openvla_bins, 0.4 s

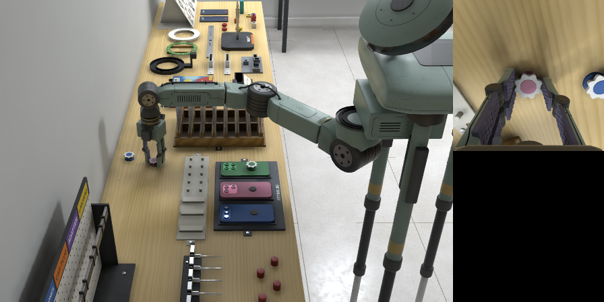R -248 25 1943, 0 83 56, -94 -19 29, 37. Base. Camera 1120, -1 -83 -55

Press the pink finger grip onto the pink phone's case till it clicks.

128 123 125 128 128 128 57 128 128 128
